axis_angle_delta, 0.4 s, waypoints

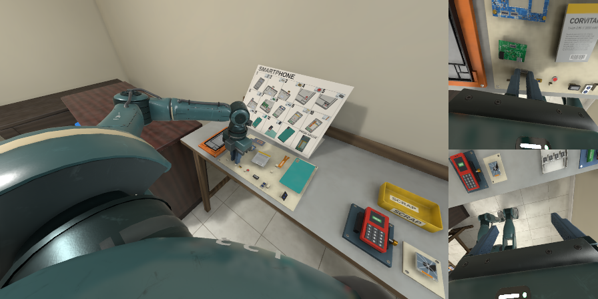R 330 -340 259, 0 0 -100, 0 -100 0, 110. L 436 305 13, -1 -1 -100, -13 -99 1, 14. Base. Camera 91 56 461, 54 49 -68, 67 -74 0

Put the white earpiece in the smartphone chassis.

left position: 1.3 1.4 2.7; rotation: 0.34 -0.47 0.81 0.9; gripper: 1.2
base: 0.0 0.0 0.0
